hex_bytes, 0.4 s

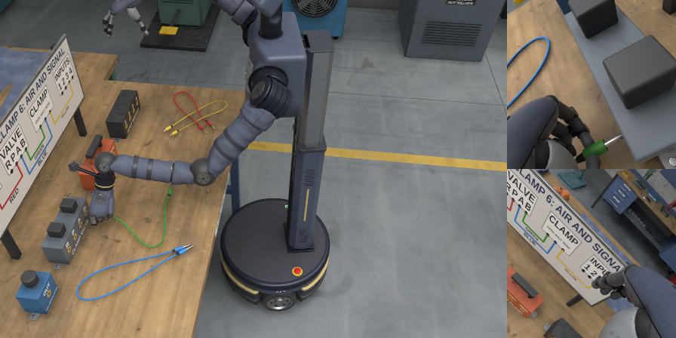R -403 838 1424, 0 100 0, -100 0 -8, 96, tips 15 -12 123, 21 106 124, 4 106 125, -13 107 122, -28 104 102. L -527 1333 1075, -17 95 27, 9 -25 96, 2, tips 18 -34 106, 18 -57 108, 6 -45 63, -10 -43 55, -22 -42 51. Base. Camera 1366, 0 72 70, 100 0 0

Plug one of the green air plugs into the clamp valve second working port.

8008008008008008000008008008008008008008008008008008008008008008008337FD809800800800FFF800800800800800800800800800800800800800800800800800800
